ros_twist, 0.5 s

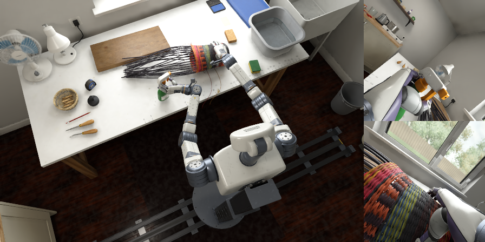R 853 -195 130, 43 5 -90, 90 -7 43, 96, tips 14 -33 110, 21 120 115, 4 120 117, -13 117 115, -29 111 98. L 731 206 197, 91 42 0, 41 -90 -14, 27, tips 14 -26 123, 20 -73 125, 4 -64 123, -12 -67 122, -27 -89 109. Base. Camera -149 372 1580, 38 -12 -92, -32 -95 0

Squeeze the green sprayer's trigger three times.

right_twist: {linear: {x: 0.000, y: 0.000, z: 0.000}, angular: {x: 0.00, y: 0.00, z: 0.00}}
right_gripper: {position: 0.096}
right_thumb: {thumb_x: 0.000, thumb_y: 0.000, thumb_z: 0.000}
right_index: {index_x: 0.000, index_y: 0.000, index_z: 0.000}
right_middle: {middle_x: 0.000, middle_y: 0.000, middle_z: 0.000}
right_ring: {ring_x: 0.000, ring_y: 0.000, ring_z: 0.000}
right_little: {little_x: 0.000, little_y: 0.000, little_z: 0.000}
left_twist: {linear: {x: 0.000, y: 0.000, z: 0.000}, angular: {x: 0.00, y: 0.00, z: 0.00}}
left_gripper: {position: 0.020}
left_thumb: {thumb_x: -0.001, thumb_y: 0.002, thumb_z: 0.000}
left_index: {index_x: 0.001, index_y: -0.006, index_z: 0.000}
left_middle: {middle_x: 0.000, middle_y: -0.007, middle_z: 0.000}
left_ring: {ring_x: 0.000, ring_y: -0.007, ring_z: 0.000}
left_little: {little_x: 0.000, little_y: -0.007, little_z: -0.002}
cmd_vel: {linear: {x: 0.000, y: 0.000}, angular: {z: 0.000}}
